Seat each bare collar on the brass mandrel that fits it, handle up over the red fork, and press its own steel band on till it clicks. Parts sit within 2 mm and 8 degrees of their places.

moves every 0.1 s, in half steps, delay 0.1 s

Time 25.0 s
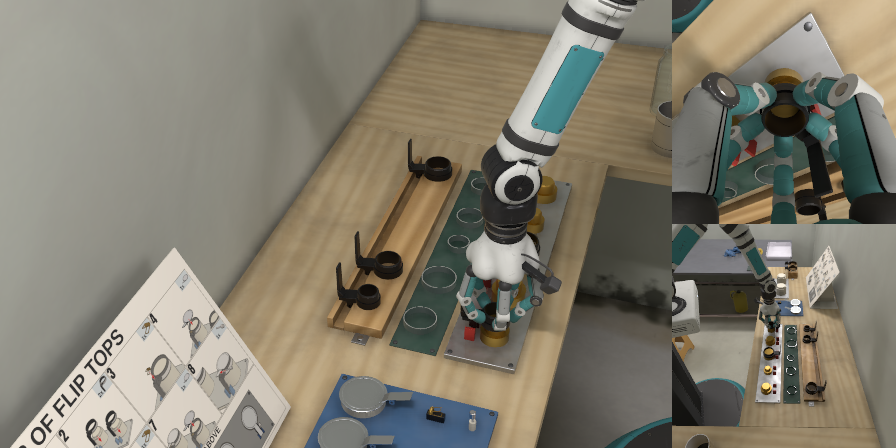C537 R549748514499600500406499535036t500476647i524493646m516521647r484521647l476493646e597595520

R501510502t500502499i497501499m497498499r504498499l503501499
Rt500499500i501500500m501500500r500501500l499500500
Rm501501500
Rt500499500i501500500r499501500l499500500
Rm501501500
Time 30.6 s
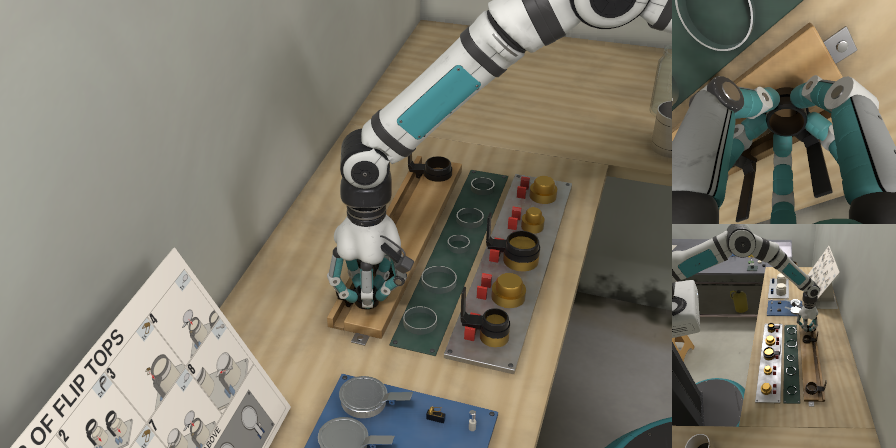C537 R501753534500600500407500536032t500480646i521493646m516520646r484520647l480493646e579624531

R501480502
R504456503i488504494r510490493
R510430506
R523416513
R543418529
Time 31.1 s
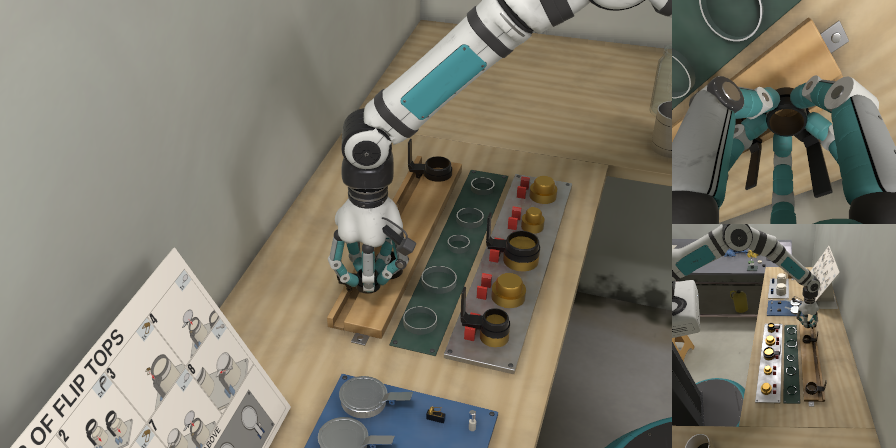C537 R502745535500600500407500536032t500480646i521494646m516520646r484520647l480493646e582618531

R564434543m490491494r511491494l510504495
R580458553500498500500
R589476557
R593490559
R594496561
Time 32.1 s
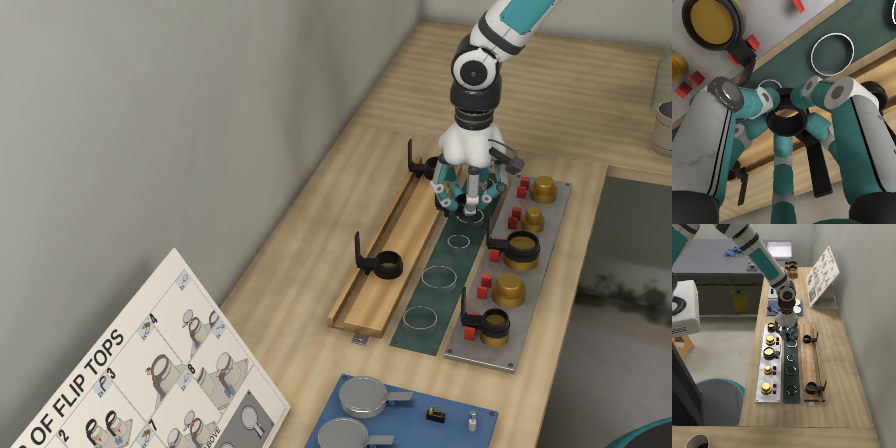C537 R546730564499600500406499535032t500480646i521494646m516521646r484520647l480493646e607588544

R593500559
R593504559
R589512557502498499500t500507497i489503495m489491494r512491494l510504495
R579528551
R565544542
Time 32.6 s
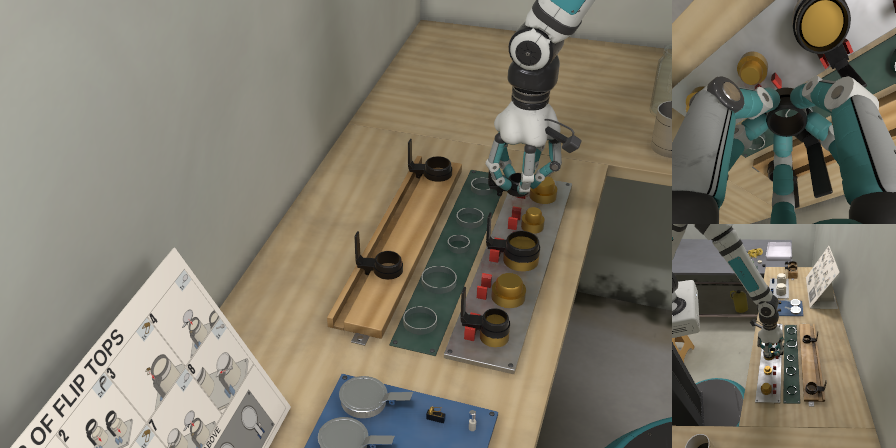C537 R570732579498600500406498534032t500480646i521494646m516521646r484520647l480493646e617583552

R541548526
R518542508
R505524502
R502508499
Rm488491493r513491493l509504495
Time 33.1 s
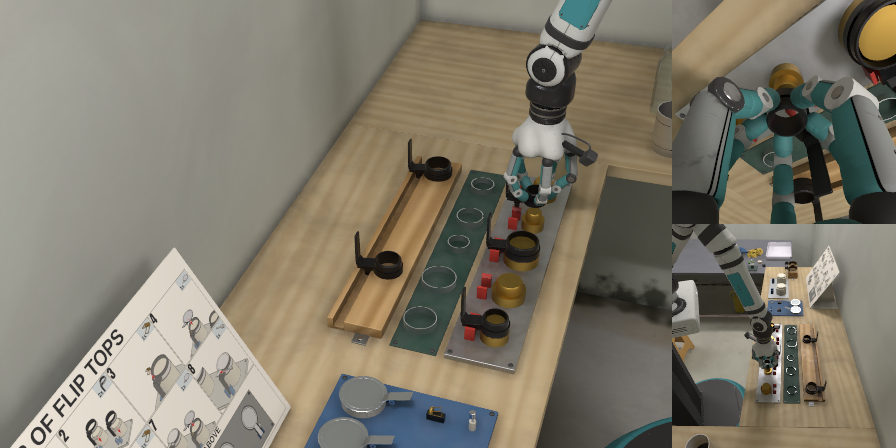C537 R577742584499600501406499534032t500481646i521494646m516521647r484520647l480494646e615587559

hold
R502500499501500502500
R502514499
R504528498499500503500
R504530498
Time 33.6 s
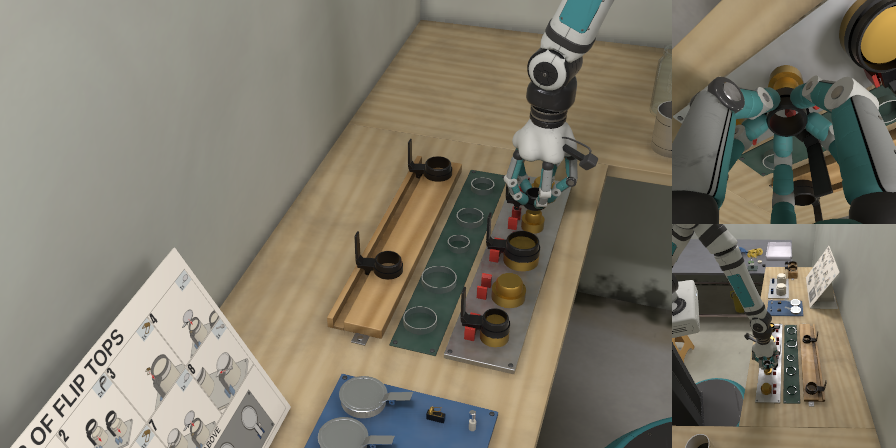C537 R577744584498600501406498534032t500481646i521494646m516521647r484520647l479494646e614588560

R502526499
R502522499m487492493r514491493l509503496
R502520499t500505498i492502497m491493495r509493495l507502497
Rt500502499i497501499m497498498r504498498l502501499
R502502499t500499500i501500500m501500500r500501500l499500500
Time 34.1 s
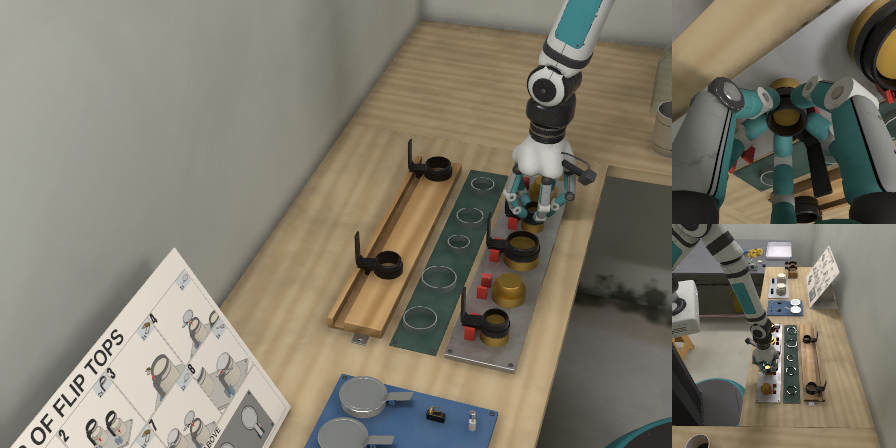C537 R577751584497600501406497534032t500480646i521494646m516521646r484520647l479493646e610593563

Rm501501500
Rt500499500r499500500l499500500
Rt500499500i501499500m501501500r499501500
Rt500497500i503499500m502502500r498502500l497499500
Rt500490500i507497500m503505500r496506500l493498500
Rt500490500i507497500m503505500l492497500
R503498501r498503500
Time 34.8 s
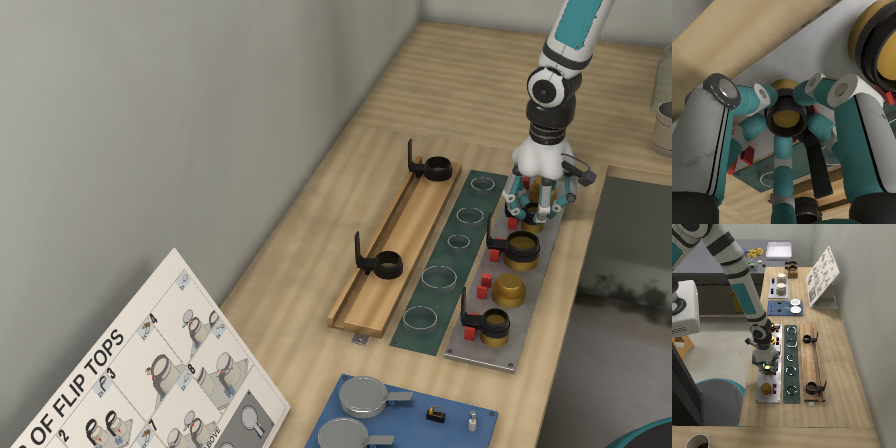C537 R577751583497600501406497534041t500476646i525492647m519524647r482523647l476493646e609593563

Rm500501500r501500500
hold
Rm499499500
Rm499499500
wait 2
R502478499t500496500i504499500m502503500r498503500l496499500
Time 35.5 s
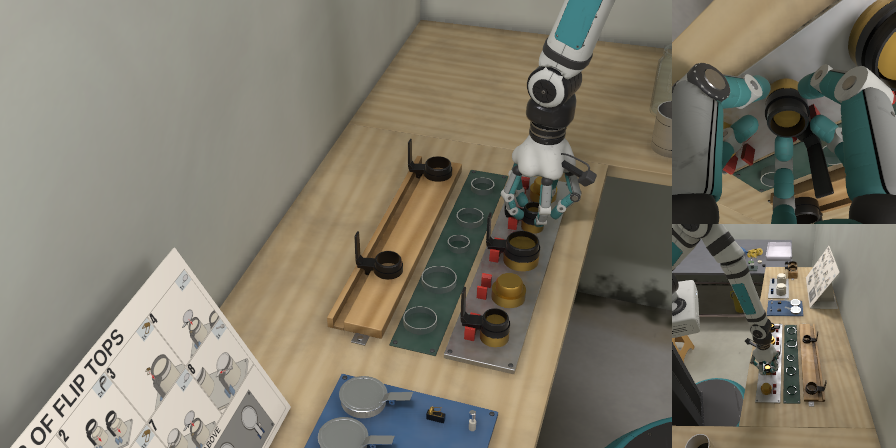C537 R577751584497600501406497534049t500468646i530490647m519526647r481526647l469490647e609593563

R501454502t500494500i506498500m503505500r496505500l494498500
R497430506l495498500
R489420513r498503500
R469436535m501501500
R446462560499502498500
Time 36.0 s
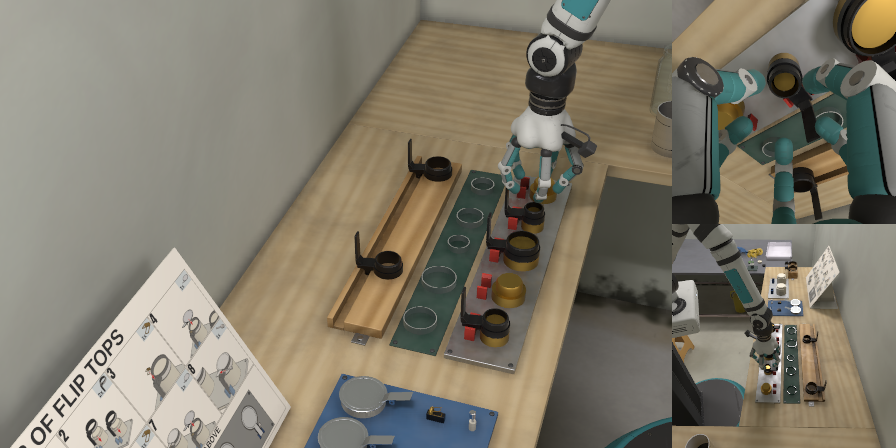C537 R575736586497600501406497534060t500462646i536488647m522531647r478530647l464488647e617585558

R433484574
R430496578499502498500
R432500577
R431498575
R433498574500502500500
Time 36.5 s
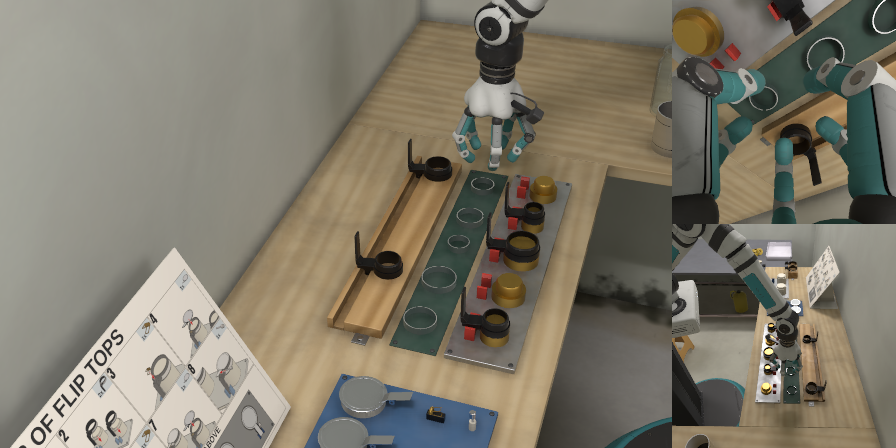C537 R557733606499600500406499535060t500462646i536488647m522531647r478531647l464488647e612592565

R433498574
R437500572
R443502564502500499500
R462512543
R480520522
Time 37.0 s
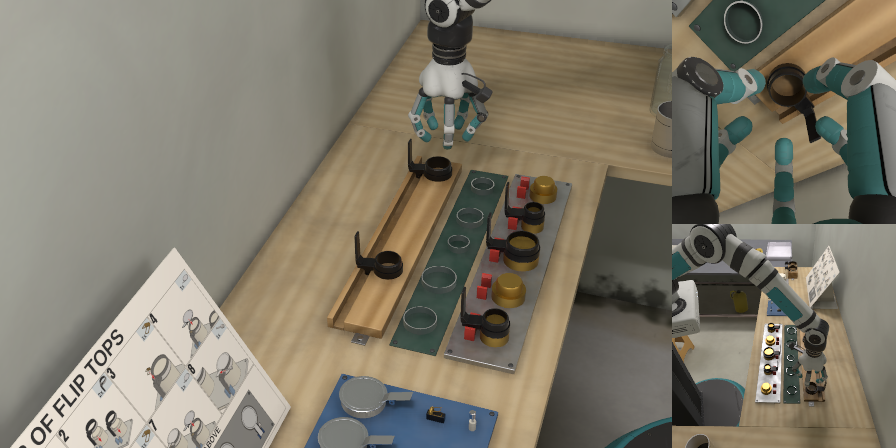C537 R540734624500600500407500536060t500462646i536488647m522531647r478531647l464488647e604607574

R494514506
R500504500
hold
hold
hold
hold
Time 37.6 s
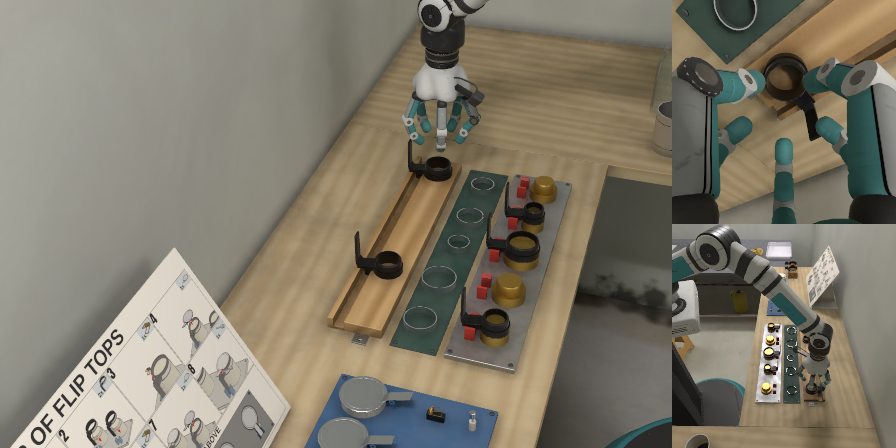C537 R538737626500600500407500536060t500462646i536488647m522531647r478531647l464488647e602612576

R503496496
hold
R501498497
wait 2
R501518497
R501542497500502500500
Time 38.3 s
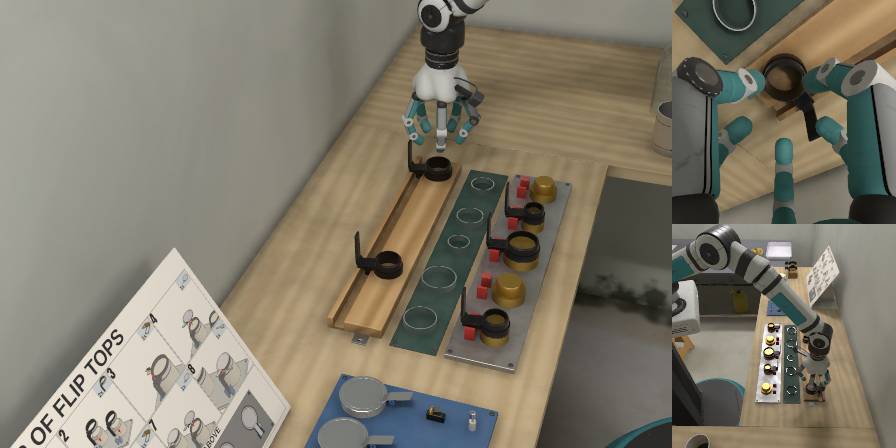C537 R538737626500600500407500536060t500462646i536488647m522531647r478531647l464488647e602612575

R501558497
R501558497
R501548497
R502532499
R502516499
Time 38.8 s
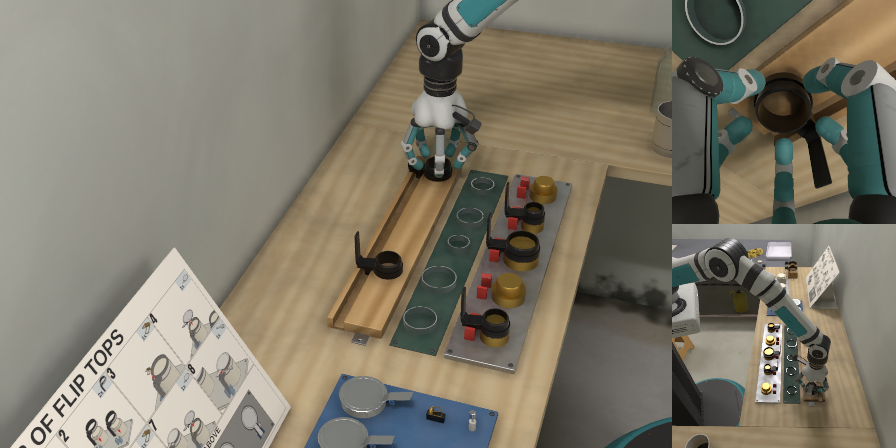C537 R538751625500600500407500537060t500462646i536488647m522531647r478531647l464488647e598620578

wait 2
Rt500501500i498501500m499499500r502498500l502501500
Rt500504500i495502500m497496500r504495500l505502500
hold
Rt500504501i495502500m497496500r503495500l505501500
Rt500504501i495501500m497496500r503495500l505501500
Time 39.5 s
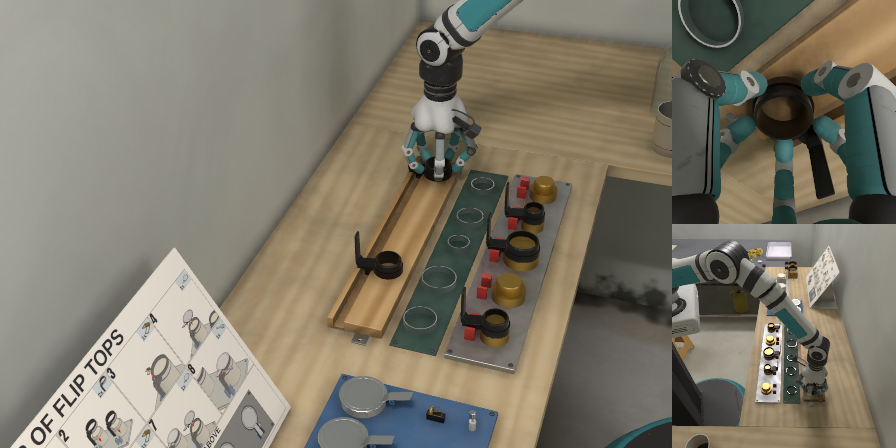C537 R538753625500600500407500537053t500465646i533490647m520528647r480527647l467490647e598622578

Rt500505500i495501500m497496500r503495500l505501500
Rt500503500i499500500m497496500r501499500l502501500
Ri498501499m499499499r502497498
Rt500506497i493502497m497495497r505493496l506502497
Rt500509496i488504495m494492495r508489494l511504495
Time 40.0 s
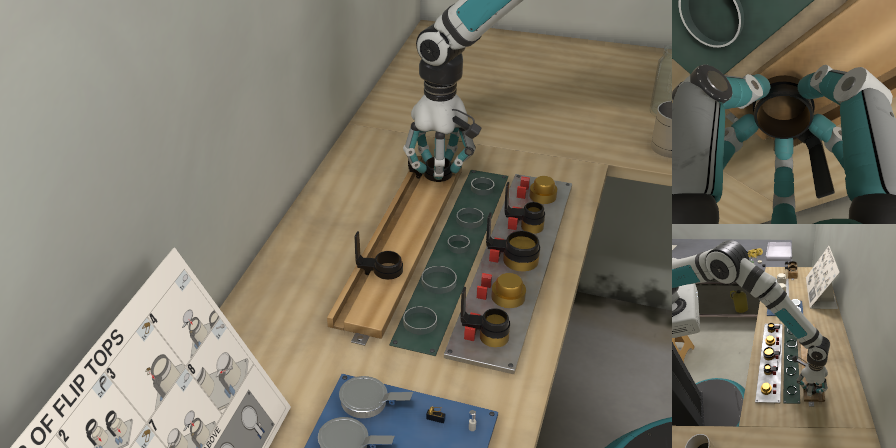C537 R538752625500600500407500537047t500468648i530490647m518525647r482525647l470490647e598622578

Rt500511495i486504494m492489495r509488494l513504494
Rt500510496
hold
hold
R504478498m493490495
R503456496
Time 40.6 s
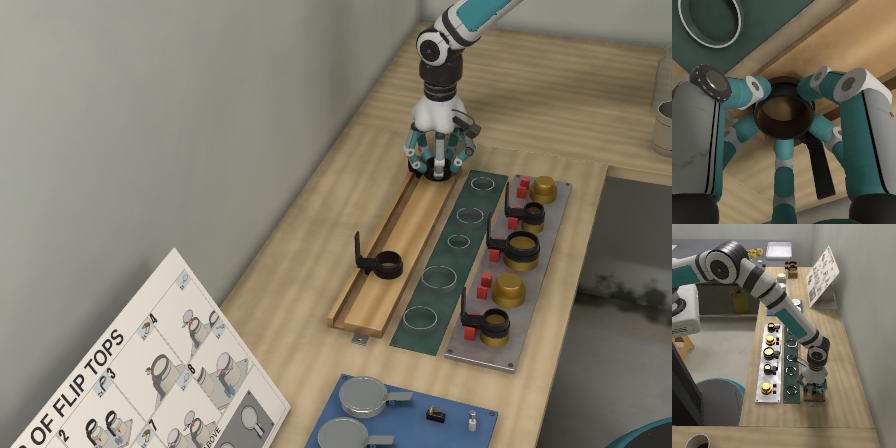C537 R538753625500600500407500537044t500469647i529491646m518524646r483524647l471491646e598622578

R503430489
R506418477
R512418450
R519432424
R523456406
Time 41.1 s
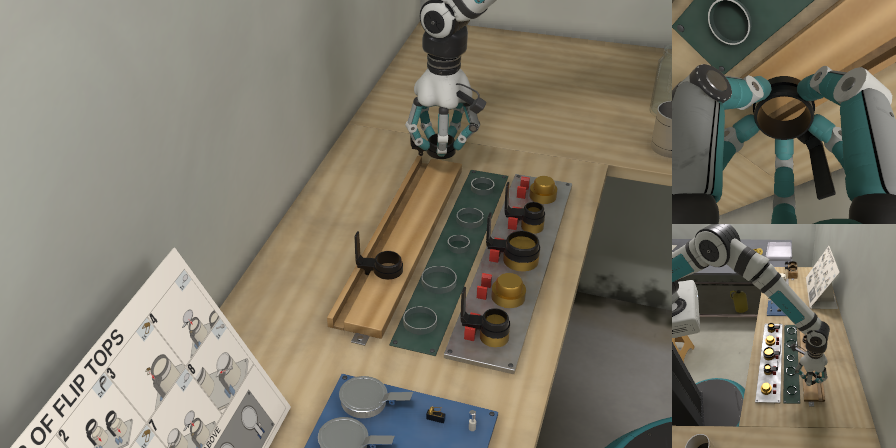C537 R539736620500600500407500537044t500469647i529491646m518524646r483524647l471491646e602608573

R523476399
R525490394
R525496394
R525498394
R525498394
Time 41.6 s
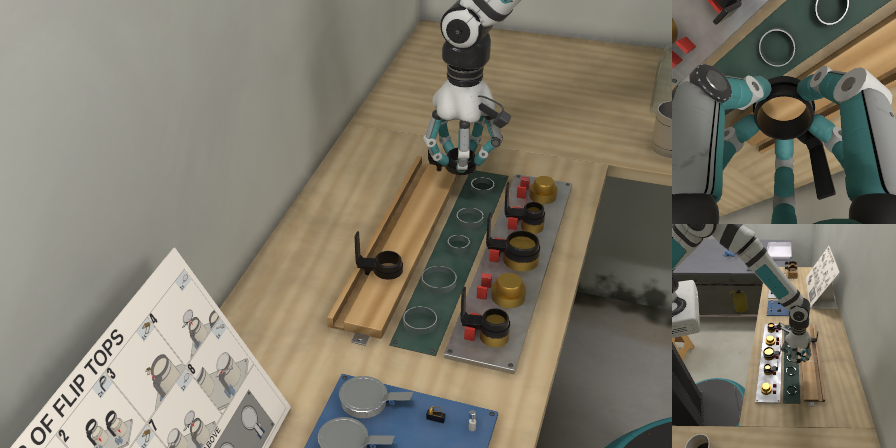C537 R545729593500600501407500537044t500469647i529491646m518524646r483524647l471491646e607593558

R525498394
R526498396
R526498396497498499500
R526500396
R524504396
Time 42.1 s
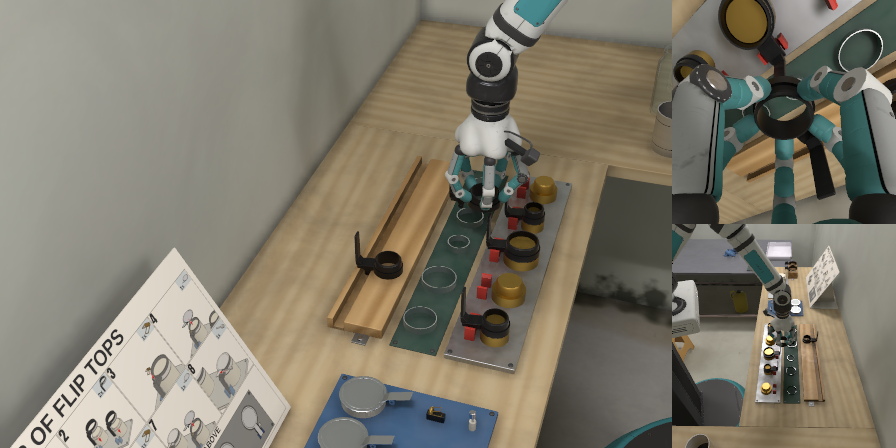C537 R552729565500600500407500536044t500469647i529491646m518524646r483524647l471491646e610585545

R524512396
R522528409
R520544426
R513548457
R505542484
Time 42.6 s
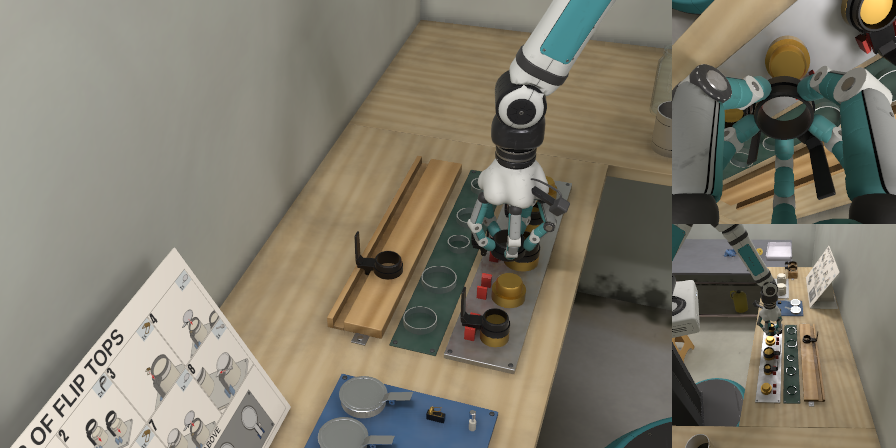C537 R557736539500600500407500536044t500469647i529491646m518524646r483524647l471491646e608585533

R502524499m492490495r507488495l512502496
hold
hold
R503498501
hold
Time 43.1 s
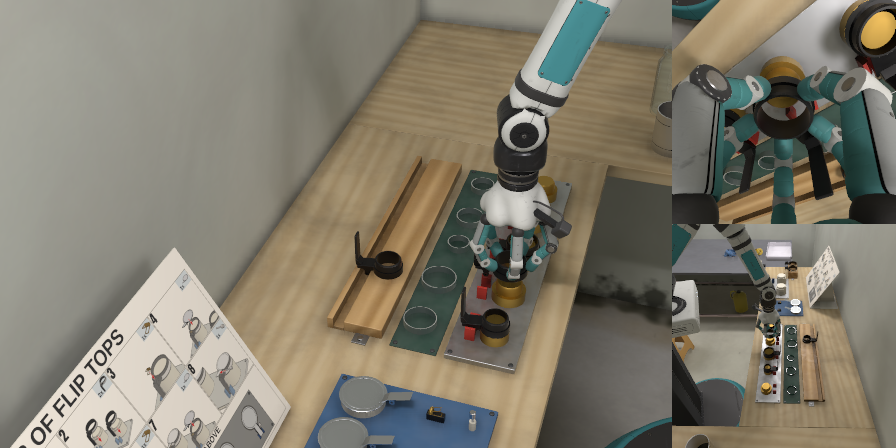C537 R558741537500600500407500536044t500469647i529491646m517524646r482523647l471490647e604588533

Ri487502495m494490495r509489494l513504495
R501500502
R502500504
hold
hold
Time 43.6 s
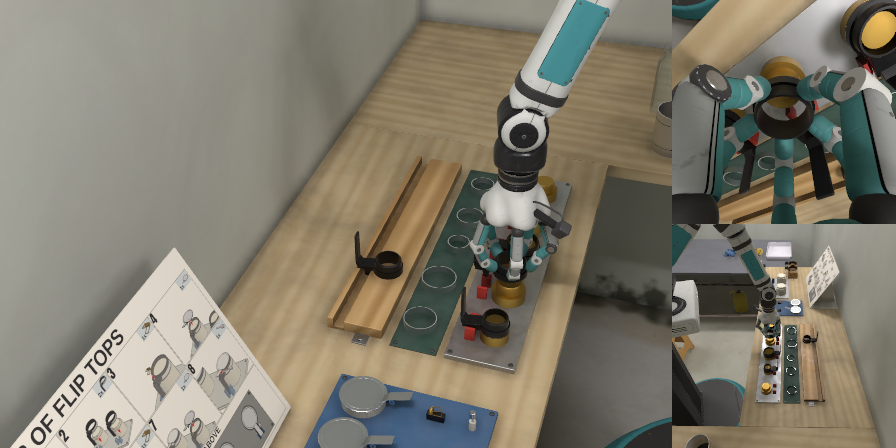C537 R558742537500600500407500536044t500469647i529491646m517524646r483524647l471490646e604588533

hold
R501514502
R504530503503498501500
R504532503
R503526501
R503522501
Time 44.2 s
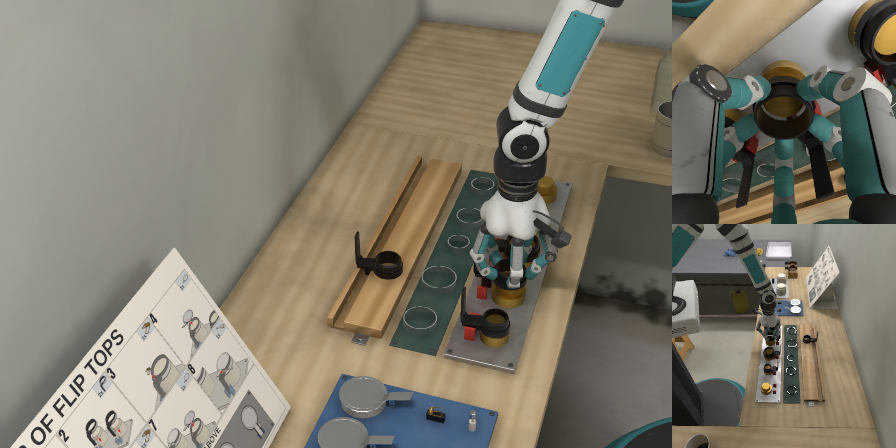C537 R558747537500600501406500535044t500469647i529491646m517524646r483524647l471490646e601591533

R503520501t500507497i490502496m495493496r506491496l509503496
R501510502t500503499i497501499m498497499r502497499l503501499
R501502502t500499500i501500500m500501500r500501500l499500500
hold
Rt500499500m500501500r500501500l499500500
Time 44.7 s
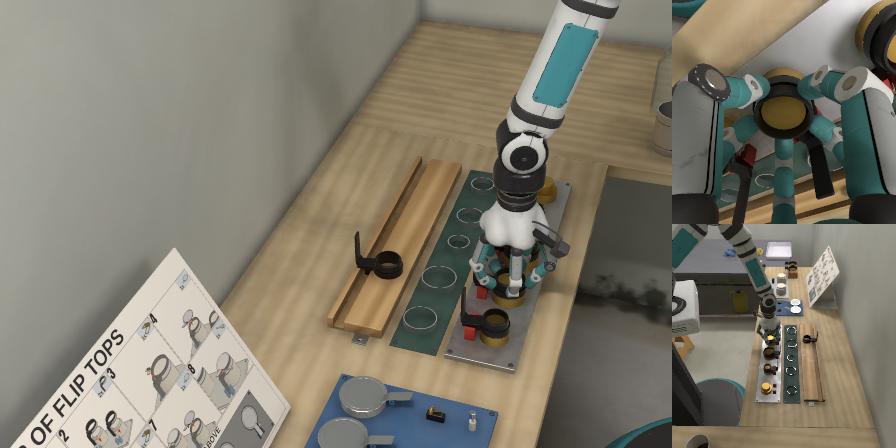C537 R558751537500600501406500535047t500467647i531490647m518525646r482525647l470490647e598594533

Rt500499500i501500500m501501500r499501500
Rt500497500i503499500m502502500r498502500l497499500
Rt500494500i506498500m504504500r495506500l494498500
Rt500496500i504498500m503504500r496505500l495498500
Rt500498500l497499500
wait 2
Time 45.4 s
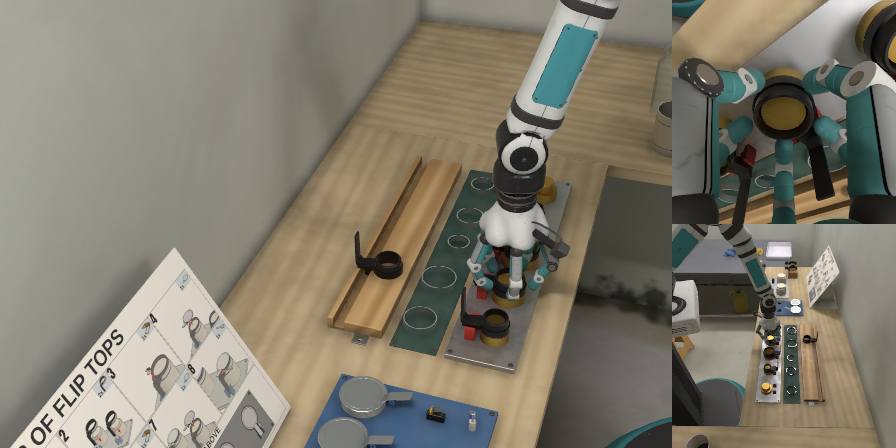C537 R558751537500600501406500535059t500462647i536488647m522530646r478530647l465488647e598594533

R503476501t500499500i501500500m501502501r499501500l498500500
R499452503t500503500i498501500m499499501r501498500l502501500
R488430507t500504499i496502499m498497499r503496498l504502499
R473422512t500507498i491503497m494492497r506491497l510503497
R442436522t500501499i499500499m498498499r502498499l502500499
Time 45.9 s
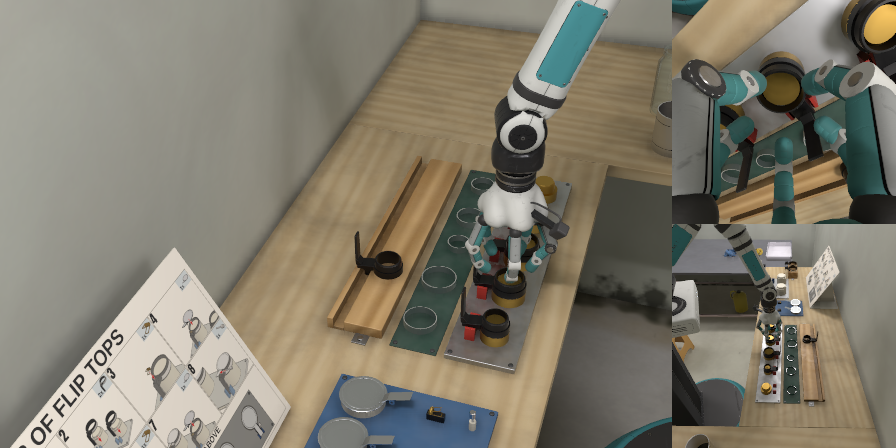C537 R556740538500600501406499535055t500465646i534489646m521529646r479528646l466489646e603589533

R417462531t500499501i502499501m501501501r499502501l498499501
R402486537499500498500i504499502
R401496539t500499501
R403498538
R403498536
